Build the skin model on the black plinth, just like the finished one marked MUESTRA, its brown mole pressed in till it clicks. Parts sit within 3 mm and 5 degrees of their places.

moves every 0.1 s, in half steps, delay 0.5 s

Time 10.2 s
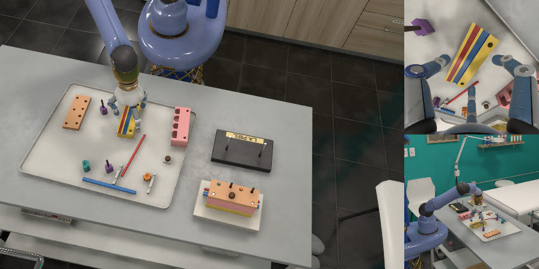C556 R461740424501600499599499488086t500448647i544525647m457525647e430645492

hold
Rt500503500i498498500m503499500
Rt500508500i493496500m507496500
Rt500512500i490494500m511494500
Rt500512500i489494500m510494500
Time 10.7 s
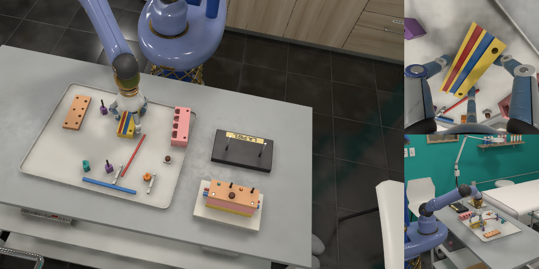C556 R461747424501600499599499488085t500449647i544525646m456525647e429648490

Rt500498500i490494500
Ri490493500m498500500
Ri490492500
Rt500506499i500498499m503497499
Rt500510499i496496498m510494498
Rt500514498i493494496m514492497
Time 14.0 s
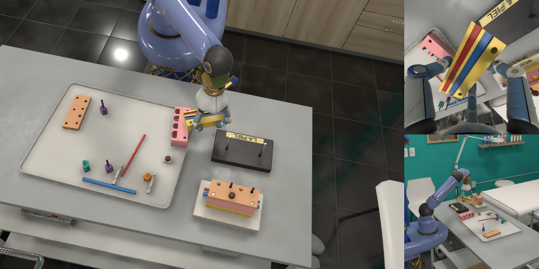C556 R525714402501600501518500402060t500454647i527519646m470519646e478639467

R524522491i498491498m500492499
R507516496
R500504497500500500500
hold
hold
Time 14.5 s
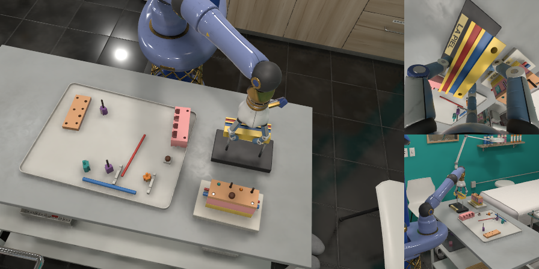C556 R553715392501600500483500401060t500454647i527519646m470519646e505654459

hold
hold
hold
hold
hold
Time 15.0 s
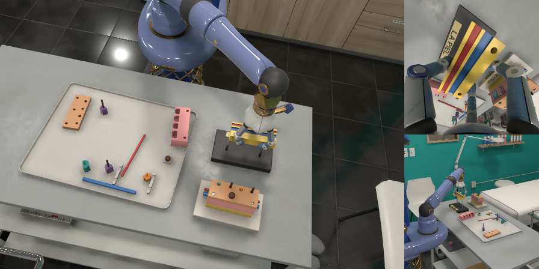C556 R556718391501600500483500402060t500453647i527518646m470518646e509658458

R499500501
R496502504
R495502507
R495502507500502500500e483492502
R497502508e485494498
R497504508
R497504508
R495502507501502501500
R494502508
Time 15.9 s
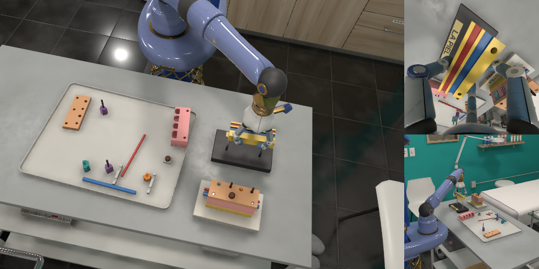C556 R555719392501600500483500402060t500453647i527518646m470518646e508656458

R497504508
R498504507
R498506504
R499506501
R500508500
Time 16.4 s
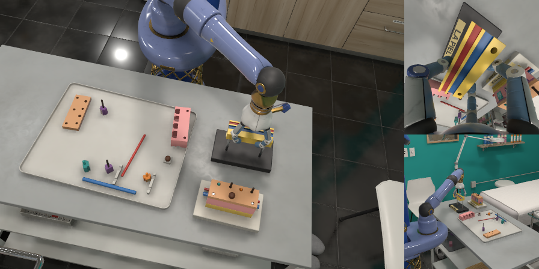C556 R554720394500600500481500402060t500453647i527518646m470518646e505655458

R500508500
R500508500
R497506500
hold
hold
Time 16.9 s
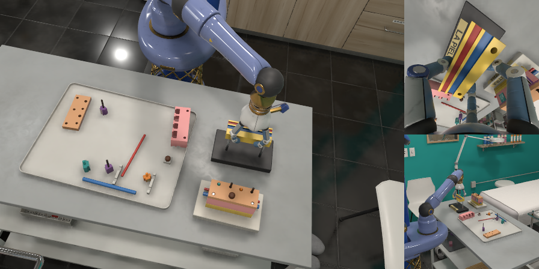C556 R554722395500600500481500402060t500453647i527518646m470518646e504654458

R500498500
hold
R500504500
R500512500
R500522500
R499528501
R497534500
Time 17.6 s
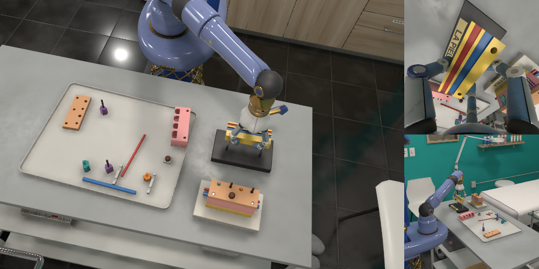C556 R554724395500600500481500402060t500453647i527518646m470518646e503655458

R499536499
R500538500
R500536500
R500532500
R499526499
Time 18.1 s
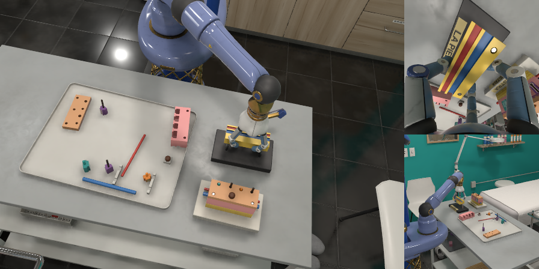C556 R554729395500600500481500402060t500453647i527518646m470518646e503656457

R497520500
R497514500
R500508500
hold
hold
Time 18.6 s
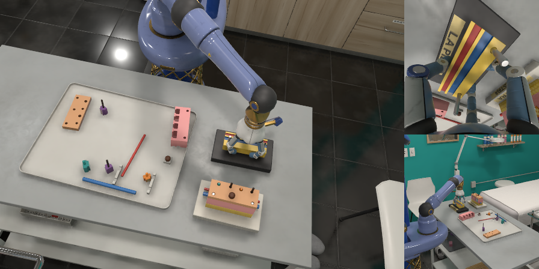C556 R554739394500600500481500402060t500453647i527518646m470518646e503659456

R500500500i499492499m501496500
Rt501506501i504498502m495499502
Rt500491504i515505504m485505504
Rt500477503i532515504m469516504
Rt500468499i535518501m467520500
R499502501499500501500t500477497i528517498
Rt500487497i516510497m483512496
R500500500t500495498i511507496
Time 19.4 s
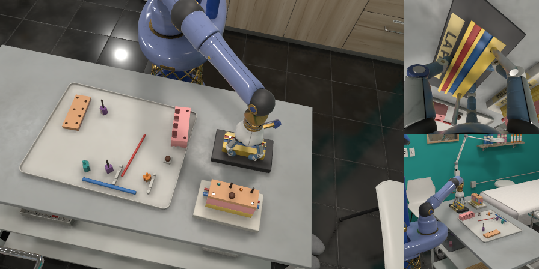C556 R554742394500600500481500402061t500453647i527518646m470518646e503661455

Rt500496499i506504498
Rt500497499
R499498501t500505500i498499500m502499500
R499488501t500513500i492495500m507496500
R500474500i490494500m510494500
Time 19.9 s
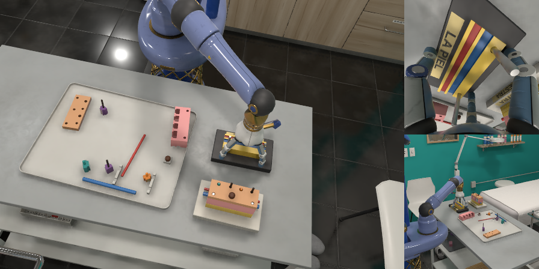C556 R554742394499600499481499402138t500421648i565537649m434538648e503660455

R500460500t500510499i491495499m508495499
R499452499t500506499i491495499m508495499
R485446495496498501500t500505500i490494500m509495499e484474509
R471448492487496504500t500505500i489494500m510494500e473460515
R454460488474492510500t500506500i489494500m510494500
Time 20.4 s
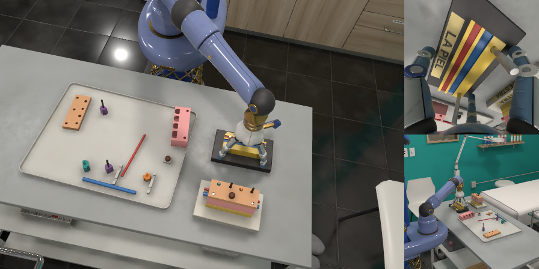C556 R554741394500600499481499402140t500423647i568539647m432540647e503660455

R445478488464488517500t500507500i490494500m511494500
R444490489461486523500t500507500i489494500m510494500
R447496489462484527500t500508500i489494497m510494499
R452498490465482530500t500508500i490494493m510494494
R454500488466480531500t500509500i490494489m510494491
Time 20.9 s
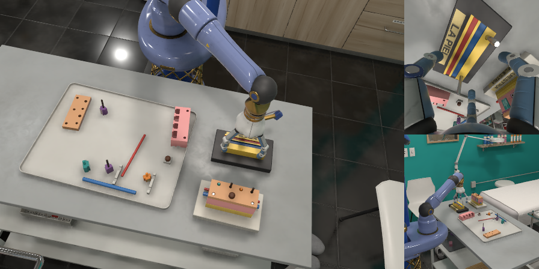C556 R551729393498600495482495402108t500436647i552530647m447531646e500653458

R454500488469480534500t500508500i490494489m511494487
R455502490472480537500t500511495i490494492m510494491e521486516
R454502491476482542500t500512491i490494497m510494495
R451504491480482543500t500512489i492495499m509495499
R445502491488482543500t500512490m505497499
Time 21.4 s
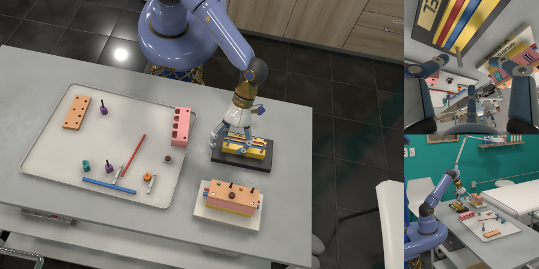C556 R536726389481591462500461408076t500447646i536521644m462522645e497637468

R437500491498482542500t500509494i496498499m505497499
R427500492511482541500t500507497
R424500494521480540500t500505499i498499500
R424500497527480538500t500505500
R424500500530480535500t500506500
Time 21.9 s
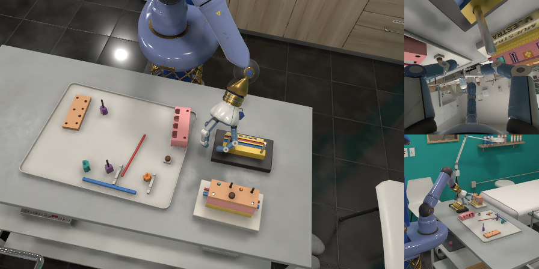C556 R523726386462569438532447421042t500464639i521512633m477513633e502634472

R426498503534480525500t500503500i498499499m502499500
R432498506539482516500t500504498i495497497m505497498
R437498506542482504500t500500499i499500500m501500500
R445498505545482496500t500501501i502501501m499501501e433494505
R449498504546482488500t500500501
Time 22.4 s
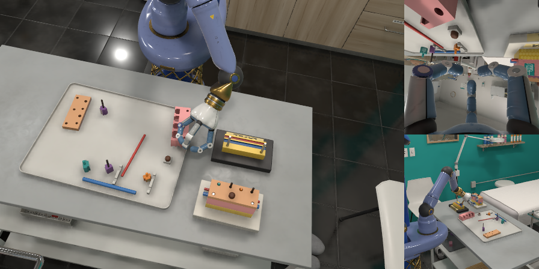C556 R504725385451561438562474426028t500475632i517510633m482510632e500633472

R449500504545480483500i502501501
R449502504542480480500
R447506505540480479500
R447514505538480473500
R447520505537480469500
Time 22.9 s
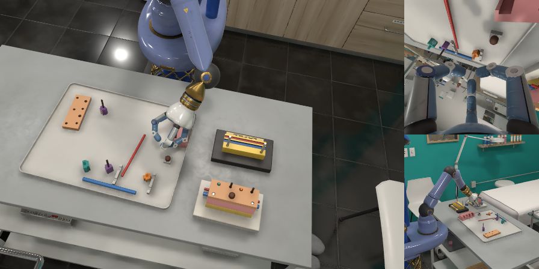C556 R487726387453575453576507435022t500479632i515509632m484509632e487630474

R452530504532484467500
R459540503528486469500
R473546503519490477500
R486546502510494485500
R496538501506498492500
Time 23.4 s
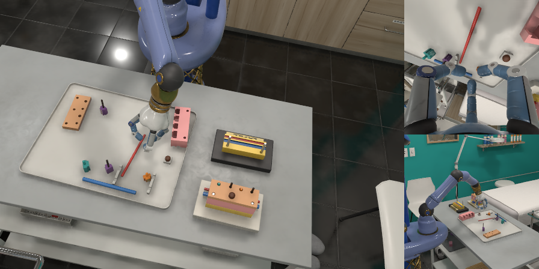C556 R474728389475595479588513454024t500480632i517510633m483510633e468635473

R497528500
R500514500
hold
hold
hold
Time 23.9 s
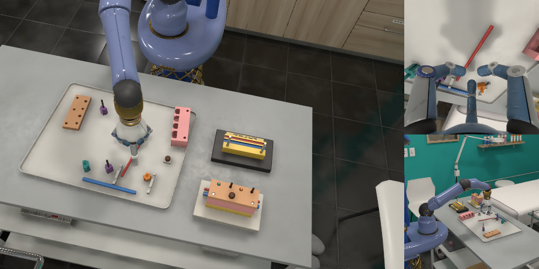C556 R465738390500600498594499466024t500480632i517510633m483510633e454649468

R499508499t500501500i499499499m501499499
R499516499499500501500t500503499i496497498m504497498
R500522500t500501500i499499500m501499500
R500524500497502500500t500502499i497498498m503498498
R500524500t500501501i500500501m500500501
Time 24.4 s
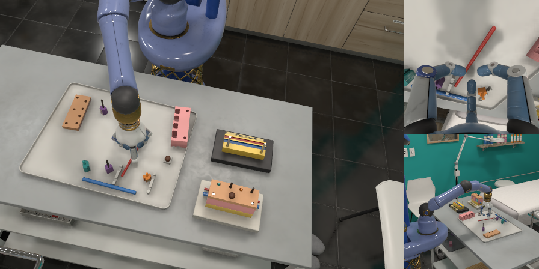C556 R465742391501600499594498466024t500480632i517510633m483510633e453652467

R500522500t500501500i498499500m502499500
R501518501t500502499i496498499m503498499
R500512500t500500501i500500501m500500501
R500506500t500500501i501501501
hold
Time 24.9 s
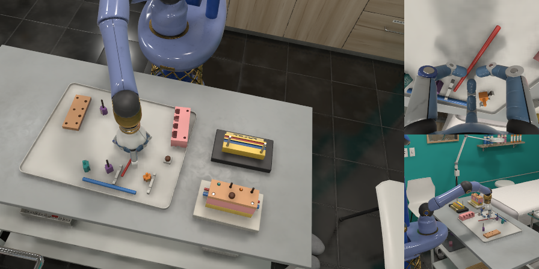C556 R465747390501600498594498465018t500482632i515508631m485508631e453653466

hold
Rt500503500i498499500m502499500
Rt500505500i496497500m504498500
Rt500505500m505497500
Rt500505500i496497500m505497500
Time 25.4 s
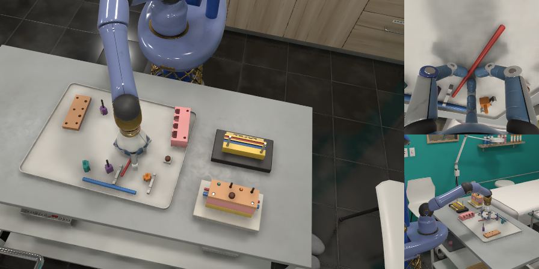C556 R465750390501600498594498465017t500483633i514508632m486508632e453655465

Rt500500499i495497500m505497500
Ri495497499m505497499
Rt500499499i494496499m506496499
Ri497498499m503497499
Rt500503499i497498497m503497497
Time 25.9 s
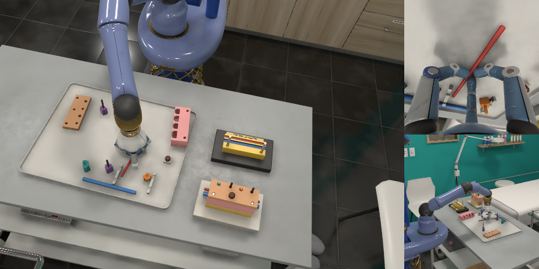C556 R465750390501600498594498465010t500487633i512507633m489507633e453655465

Rt500505498i496497495m504497495
hold
Ri495496496m505496496
Rm505496496
hold
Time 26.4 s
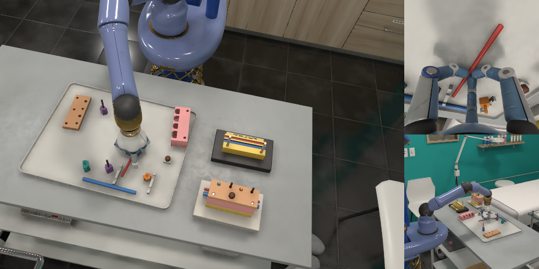C556 R465750390501600498594498465005t500485633i507505634m493505634e453655465

hold
R500482500
R499462501
R499442501e498478513
R504430502501498501500e501474516
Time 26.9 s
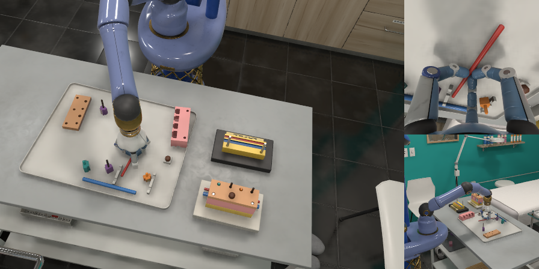C556 R465750390501600498594498465005t500486633i507505633m493505633e453655465

R524416505501490501500
R549412509500480500500
R577424513500462500500
R598440515501446501500
R614460517501434501500
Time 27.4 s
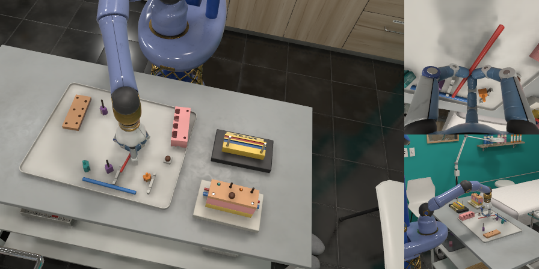C556 R465742390501600498594498465005t500486633i507505633m493505633e453652467

R618472519501428501500
R621484519501424499500
R621492519501424499500
R621498519500426500500e543518473
R621498519500426500500e546524471
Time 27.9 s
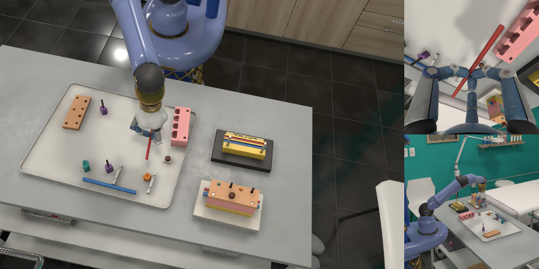C556 R483722393500600498600500497005t500486633i507505633m493505633e459642470

R622500517500424500500
R622502517500426500500
R624502519501432499500
R618506519501440499500
R603518517499454499500
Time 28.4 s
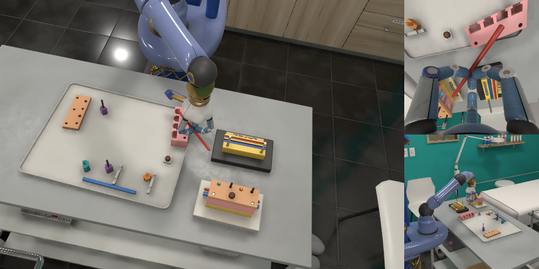C556 R516719398500600499579500561005t500486633i507505633m493505633e470643466

R580534513499470499500
R545550507499484499500
R515562502
R500554500
R497540500e493520490
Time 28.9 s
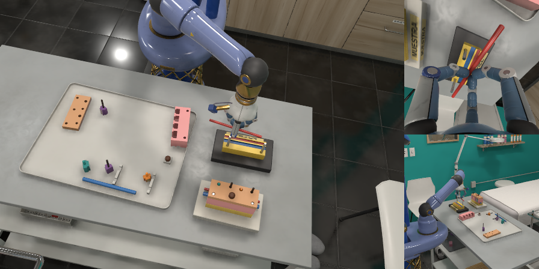C556 R547721402500600501529499596005t500486633i507505633m493505633e488650459

R497522500
hold
R500500500
hold
hold
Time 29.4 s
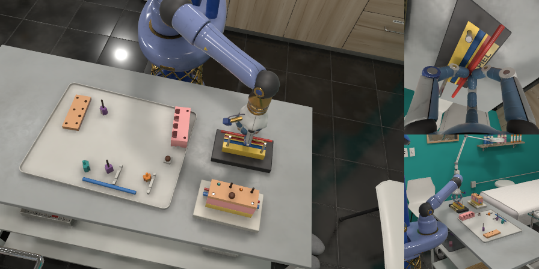C556 R556734403500600500519499598005t500486633i507505633m493505633e495657456

hold
R500500500
R501502501
R503506503
R503506503
R501506501
R501506501
R500508500
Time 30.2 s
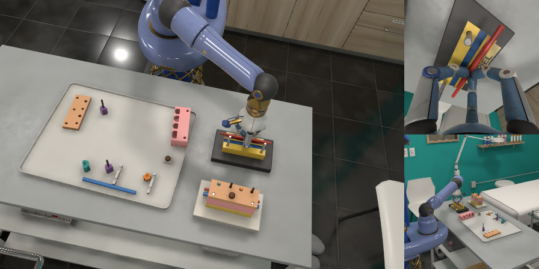C556 R556736403501600500519500598005t500486633i507505633m493505633e495659455

R500508500
R500506500
hold
hold
hold
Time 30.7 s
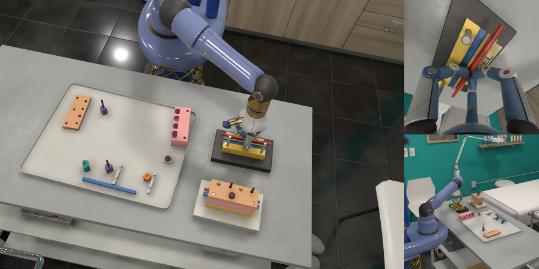C556 R556738403501600500519500598005t500486633i507505633m493505633e495659455

Ri496497496m504496496
Rt500502499i500499498m500499498
Rt500500499i504501499m495501499
Rt500499500i506502500m494502500
Rt500498500i506502500m493502500
hold
Rt500499500m498501500
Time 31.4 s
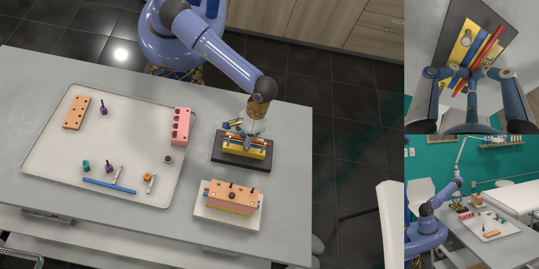C556 R556739403501600500519500598005t500486633i507505633m493505633e495660454

hold
R500490500i499500500m501500500
R499472501i499500500
R499448501
R497428500
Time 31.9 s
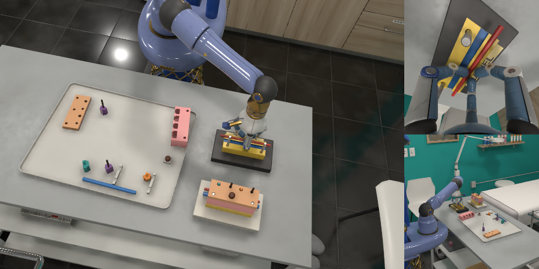C556 R556739403501600500519500598015t500485633i513508633m486508633e495660454

R482428487494504503500t500495500i505503500m495503500
R453442467486512508500t500493500i506503500m494503500
R431464452471522516500t500494500
R426484449455534522500e486452526
R430496453445546526500e500452530
R437500458443554523500e519462526
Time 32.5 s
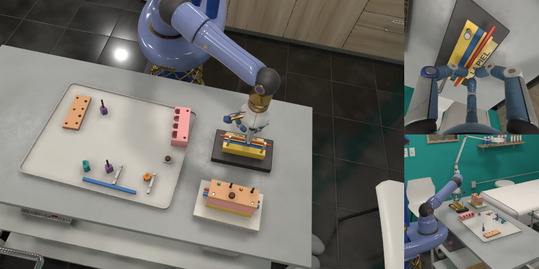C556 R556729403501600500519500598014t500485633i513508633m487508633e495655456

R444502460443556515500
R445504461443558509500
R445504464442558505500
R445504464439556502500
R442504464441556495500
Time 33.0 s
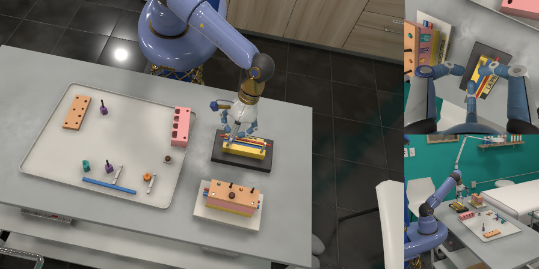C556 R539720392482595473540532586027t500478633i518511633m481511633e492644462

R435504462445558485500
R428502460451558474500e494524481
R426502462456556467500
R422500463456556464500
R422500466455558463500
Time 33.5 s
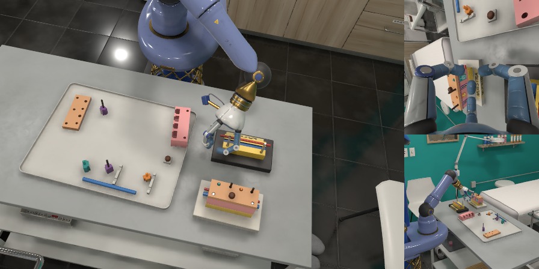C556 R523720381453570446567568530028t500478633i519511633m481511633e500641466

R420500470458558460500
R420500473462556459500
R422498477468554453500
R424498480474552448500
R427498483480552443500e431506496
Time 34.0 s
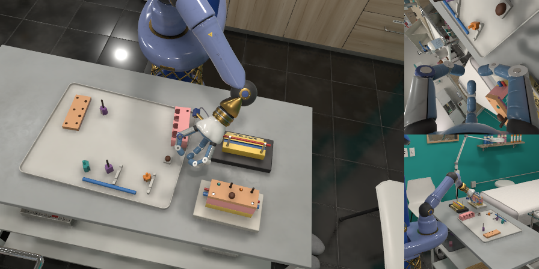C556 R504720371439559447579548462028t500478633i519511633m481511633e499646462

R428498485484552441500
R427504486487552439500
R424510486490550439500
R421520486495548439500
R423536484500542438500
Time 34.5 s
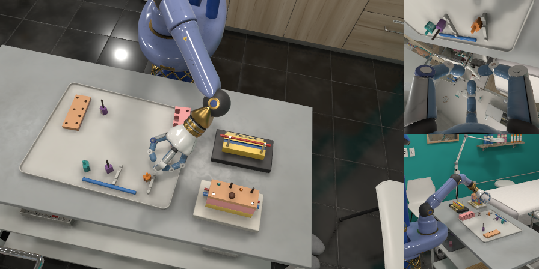C556 R483720365440568459556499417028t500478633i519511633m481511633e489648460

R435554486501532445500
R454566491502522458500
R475564496501512475500
R490552498500506489500
R497534500
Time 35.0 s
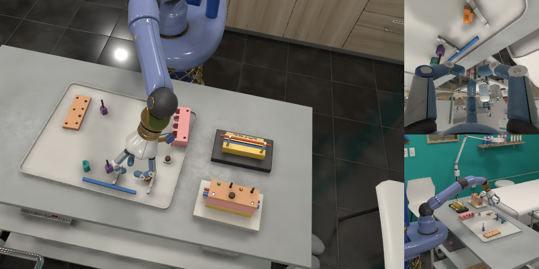C556 R464723362468591473503472404028t500478633i519511633m481511633e470654458

hold
R500504500
hold
hold
hold
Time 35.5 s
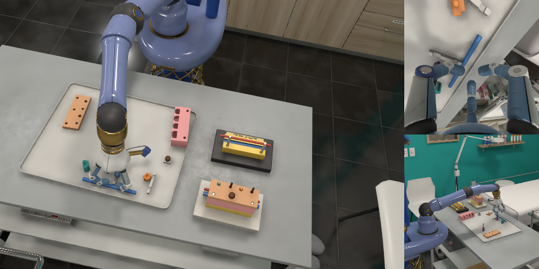C556 R454738360494597477476476406028t500478633i519511633m481511633e460669456

R501506499t500503500i498499500m502499500
R501514499t500503499i497498498m503498498
R501522499t500502500i498499500m502499500
R500526500t500501499i498499499m502499499
R500526500t500503499i496498498m504498498
R500524500t500500499i499500500m501500500
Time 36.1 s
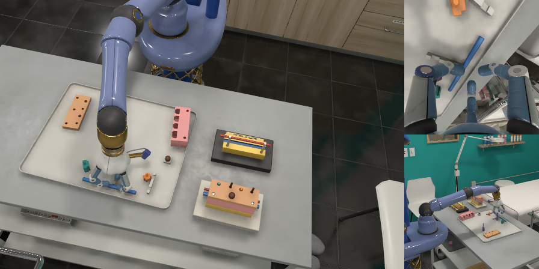C556 R454741360494597477476476406028t500478633i519511633m481511633e460670455

R500518500t500502500i497498499m503498499
R500512500t500499502i502501502m498501502
R500506500t500500501m498501501
hold
hold
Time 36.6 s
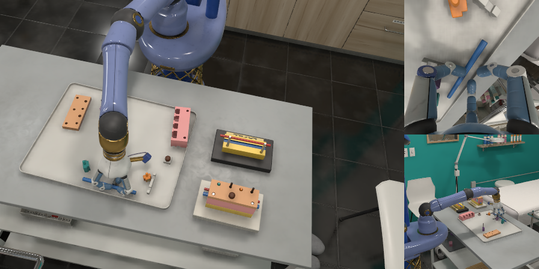C556 R454746360494597477476476406021t500481632i516509631m484509632e460673455

Rt500503500i498498500m502499500
Rt500505500i496497500m504498500
Rt500505500
Rt500504500i495498500m504498500
Rt500499500i495497500m504497500
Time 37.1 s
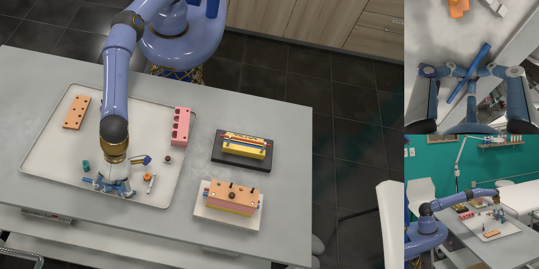C556 R454749360494597477476476406021t500481632i516509633m484509632e460674454

Ri495496499m504497499
Ri495496499m505496499
Ri495496499m504496499
Ri500498499m504497500
Rm504497500
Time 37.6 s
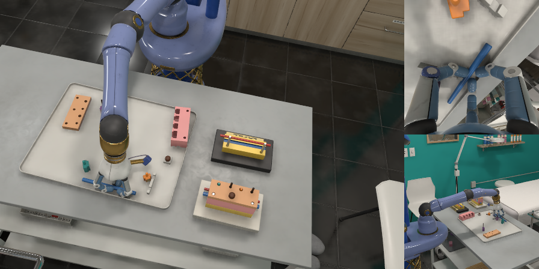C556 R454749360494597477476476406014t500485633i512508634m487508633e460674454

Rm505496499
Rt500503498i496497498m502497498
Rt500505497i493495496m503496495
hold
Ri495496496
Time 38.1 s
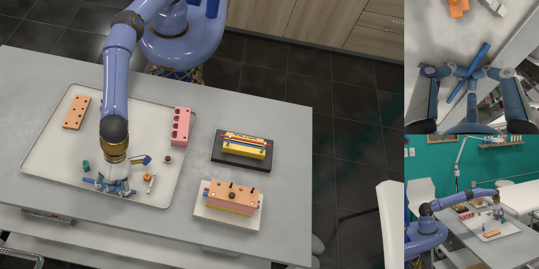C556 R454749360494597477476476406009t500482634i508506634m492506633e460674454

Ri497496497m504496496
hold
hold
R499480501
R500460500e498486504
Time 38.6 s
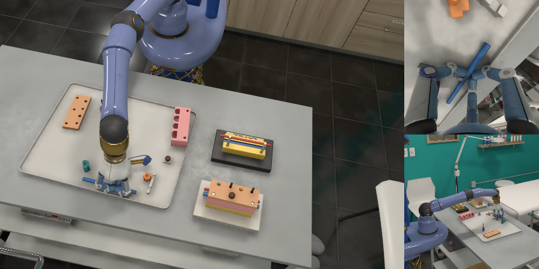C556 R454749360494597477476476406007t500483633i506506633m493506633e460674454

R501438501501498501500e501482504
R506426503501494501500
R525414512503482503500
R549412523505468506500
R570426531510448510500
R581446537509432513500
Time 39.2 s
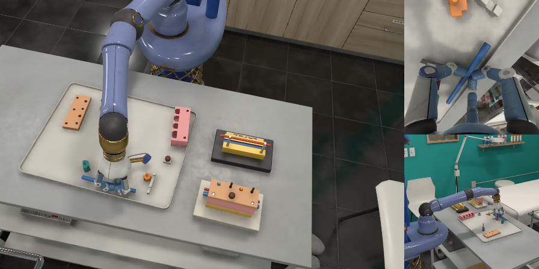C556 R454745360494597477476476406007t500483633i506506632m493506633e460673455

R579466536509424513500
R572476534511422512500
R570484531512422510500
R570488531512424510500e513494499
R570490531511424509500e513496499
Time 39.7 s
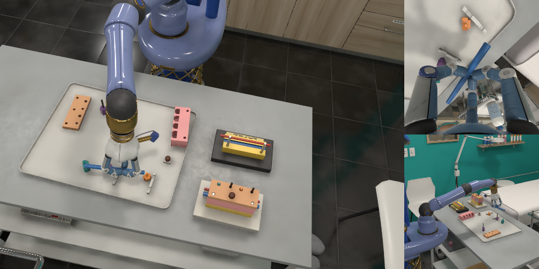C556 R464725364494598479499479402007t500483633i506506632m493506633e462660458

R570494531510424507500e514496498
R570496531510422507500e514498498
R568496532510422507500e516500496
R568498529508424506500
R570500531510424505500
